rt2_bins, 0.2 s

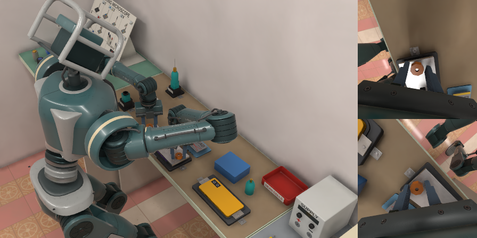R 347 -113 49, 0 0 -100, -85 53 0, 34. L 347 101 49, 0 0 -100, 90 -43 0, 37. Base. Camera -321 -1067 1203, 44 63 -64, 82 -57 0

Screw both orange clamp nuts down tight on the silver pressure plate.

0 128 128 128 128 128 128 255 128 129 127 128 128 128 255 128 128 128
